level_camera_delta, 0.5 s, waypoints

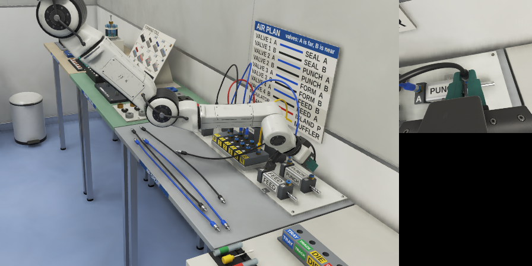R 398 658 1218, 66 66 36, 48 0 -88, 12. Base. Camera 1615, 2 42 91, 100 -5 0

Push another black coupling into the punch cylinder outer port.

R501510499500500500488 B500500500
